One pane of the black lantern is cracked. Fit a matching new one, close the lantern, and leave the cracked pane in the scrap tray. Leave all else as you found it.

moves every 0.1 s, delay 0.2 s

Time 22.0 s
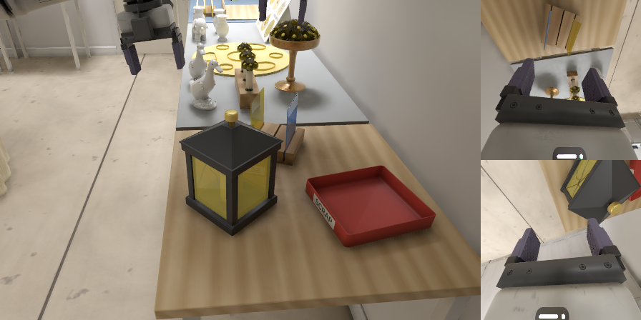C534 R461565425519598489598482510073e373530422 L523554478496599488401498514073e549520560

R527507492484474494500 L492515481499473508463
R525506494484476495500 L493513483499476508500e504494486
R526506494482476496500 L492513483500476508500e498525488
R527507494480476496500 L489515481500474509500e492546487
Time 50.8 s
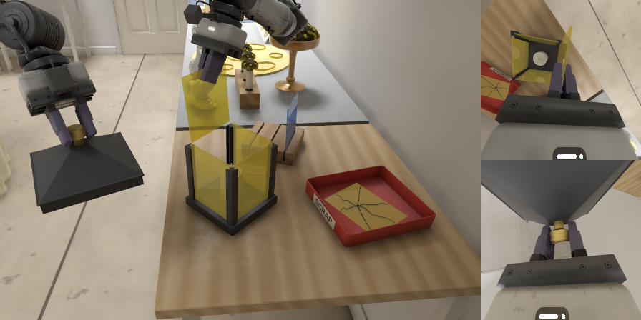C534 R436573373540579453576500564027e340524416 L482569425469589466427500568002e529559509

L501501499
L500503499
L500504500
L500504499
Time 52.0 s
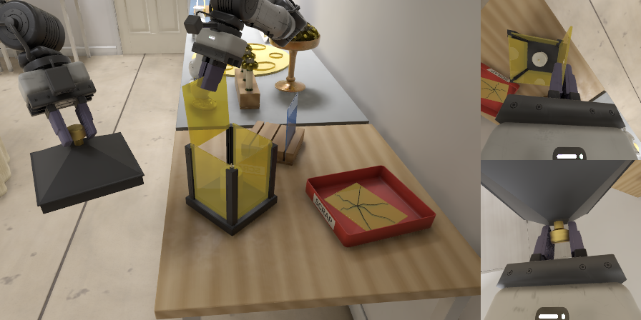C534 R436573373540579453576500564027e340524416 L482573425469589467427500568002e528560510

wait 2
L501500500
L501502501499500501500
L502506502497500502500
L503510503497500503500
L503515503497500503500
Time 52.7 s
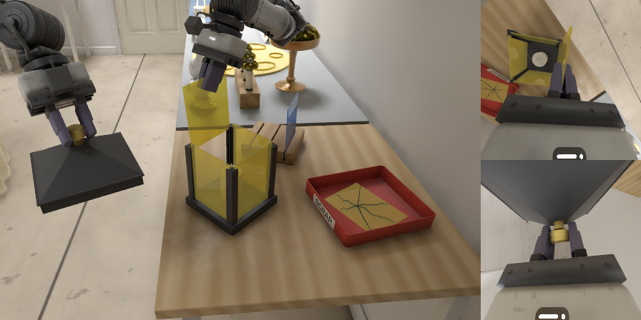C534 R436573372540579453576500564027e340524416 L482574425468588466427500568002e528561512

L503520502497500502500
L502528502498500501500
L502535501
L501539500
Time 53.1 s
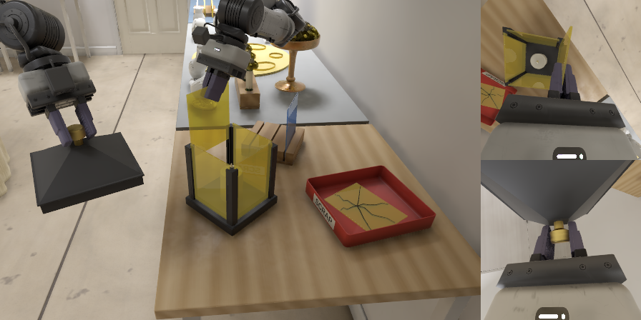C534 R436573373540579453576500564027e340524416 L483580426465585462427500569002e528562517

L500540500
L500535500
L501528500e490509505
L501518500
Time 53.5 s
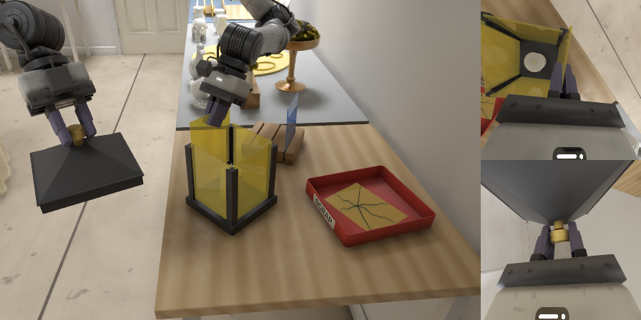C534 R436573373540579453577500564027e340524416 L483599427464585462427500568002e524568522

L500510500500500500521
hold
L501500499
hold
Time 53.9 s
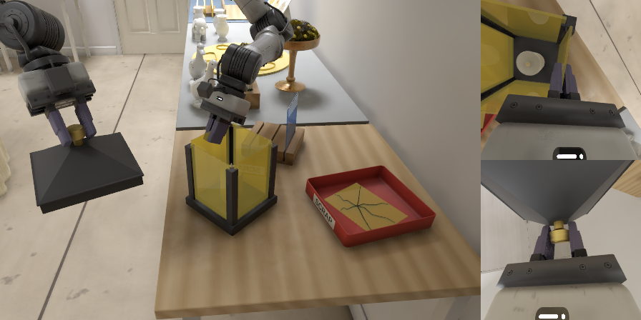C534 R436573373540579453577500564027e340524416 L483606427464585461427500569002e522569523

L500500500
hold
hold
hold
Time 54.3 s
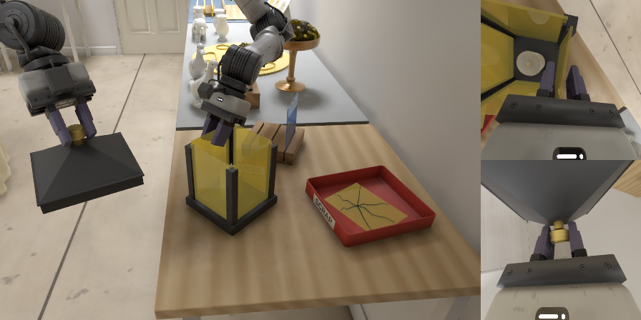C534 R436573373540579453576500564027e340524416 L483606426464585461427500569023e522569523

R506499503500499500500 L502495502
R514499506500498500500 L505489505500500500540
R528499511500497500500 L509481510500500500540
R539499516500495500500 L511474516500500500540
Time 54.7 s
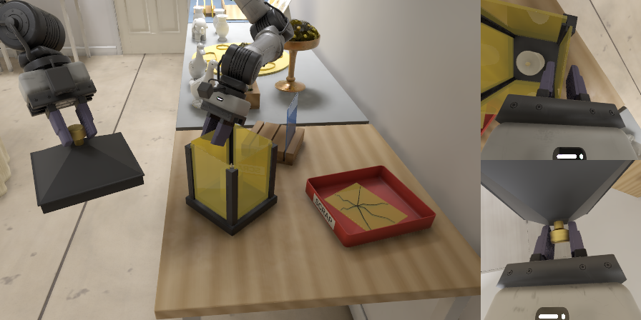C534 R437573373540579453576500565027e341524416 L483606427464585462427500569023e522569523

R544499521500494500500 L513472527500500500540
R546499524500494500500e537500502 L513474538500500500540
R545499526500494500500e539498503 L510482546500500500540
R544499526500493500500e536501506 L507490550501500501540
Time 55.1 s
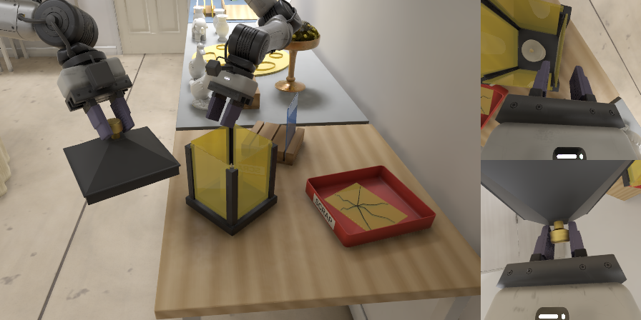C534 R452573380543579456572500570027e353526417 L488595434464585461427501568041e529563530

R543499528500493500500e536501508 L505494547501500501535
R543499530500494500500e536502510 L503495540
R542498530500494500500e536500511 L502497523
R540499531500494500500e535500512
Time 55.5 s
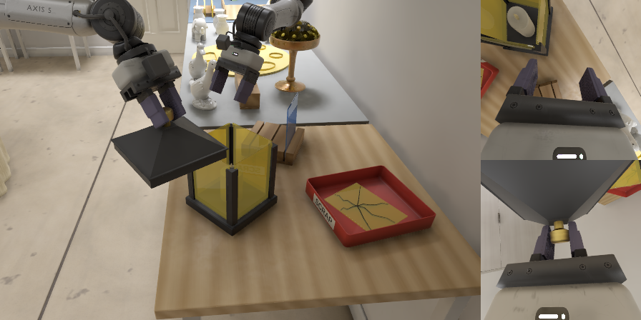C534 R472573391547579461564500577027e370526419 L491590455464585462427500568077e538551549

R538498532500494500500e533500514
R535500532500494500500e531502515
R527506525500496500500e524505514
R517512516500497500500e516507511 L500500500
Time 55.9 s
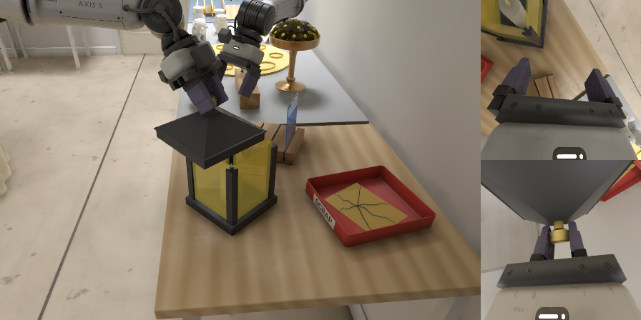C534 R492573407551579466556500583027e389526427 L492589461464585462427500568094e540546554

R507512507e507505506
R501509502e502503502
R500505500
hold
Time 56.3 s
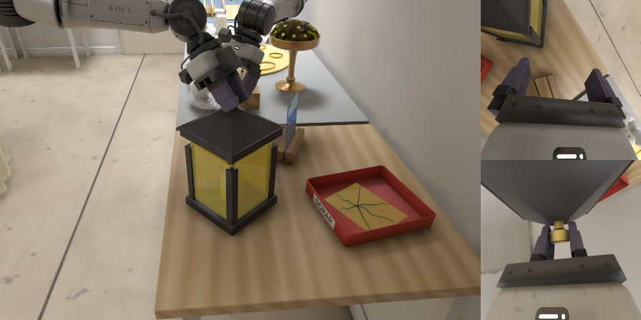C534 R498577413552579468553500585027e393529430 L492589461464585462427500568094e540546554

L500500500
hold
R499499500
R499500500
R499503500
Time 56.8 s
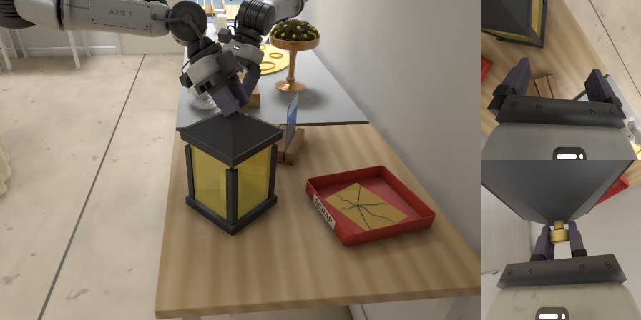C534 R498579413552579468553500585027e394529430 L492589461464585462427500568094e540546554

R500506501
R500509501
R500510500
R499510500
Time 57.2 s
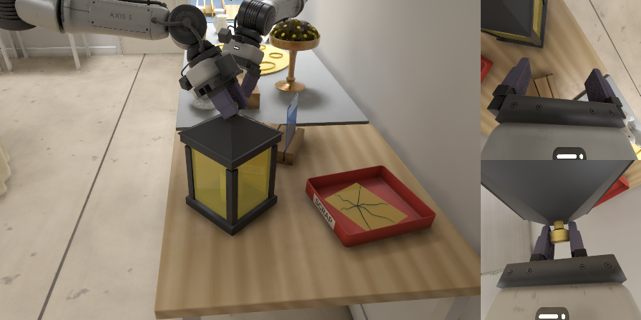C534 R498581414552579468553500585027e393530431 L492589461464585462427500568094e540546554

R500508500
R500506500500500499529
hold
hold
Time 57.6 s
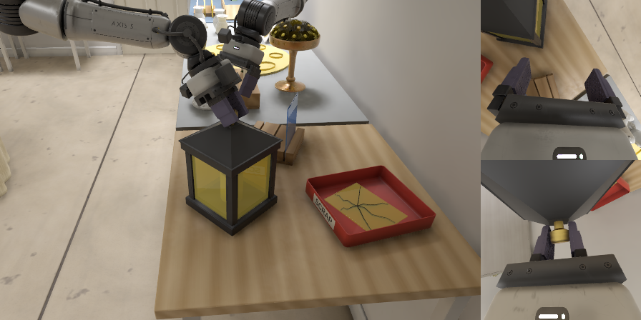C534 R498586414552579468553500585027e394533432 L492589461464585462427500568094e540546554

hold
hold
hold
hold
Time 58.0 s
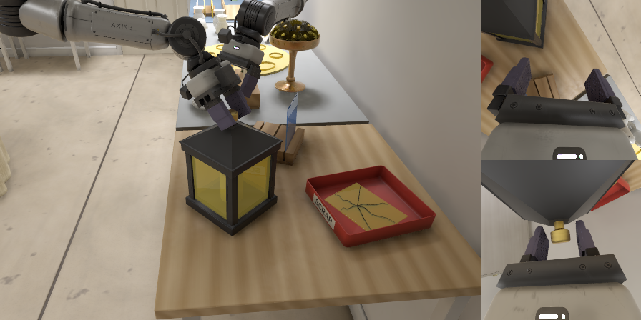C534 R498586414553579468553500585053e393533432 L492589461464585462427500568094e540546554

hold
R498498501
R496494503
R491487505
R487481507500500500538
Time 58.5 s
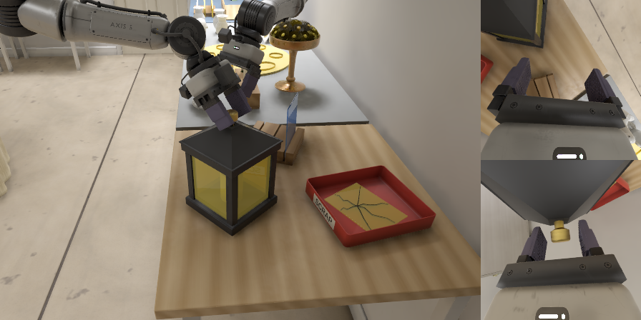C534 R497584414553579468553499585056e392533431 L492589461464585462427500568094e540546554

R484476509
R483473511e484484486
R483473512e485484487
R484476510
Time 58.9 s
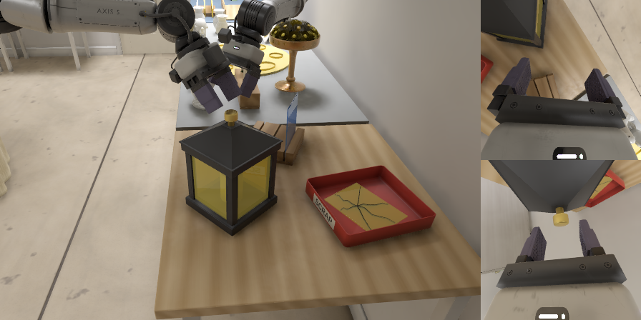C534 R491576418553579468553499585063e387531427 L492589461464585462427500568094e540546554

R488483508
R493489505
hold
hold
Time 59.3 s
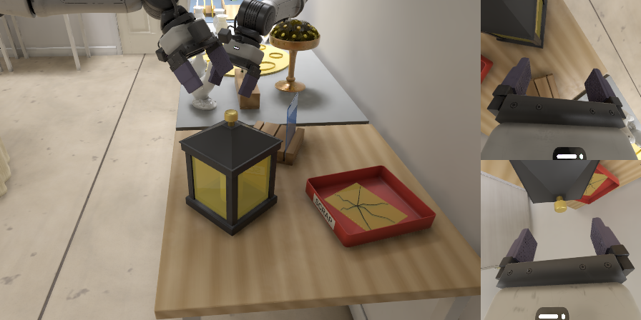C534 R485567422553579468553500585094e381525423 L492589461464585462427500568094e540546554

R500500500
hold
hold
hold
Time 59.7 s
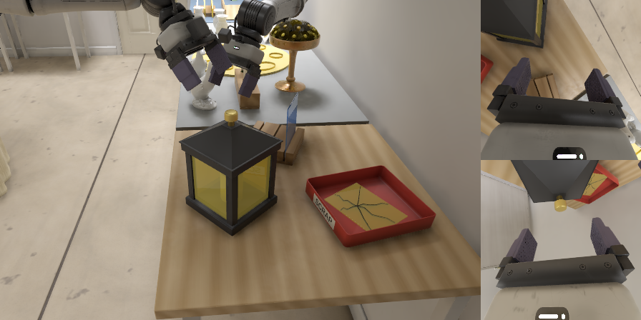C534 R485566422553579468553499585094e380525422 L492589461464585462427500568094e540546554

hold
hold
hold
hold
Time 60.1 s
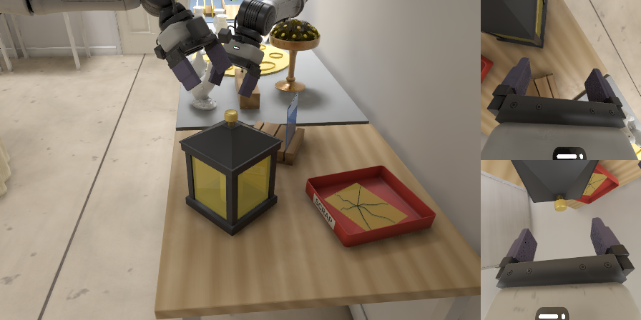C534 R485566422553579468553499585094e380525422 L492589461464585462427500568094e540546554

done
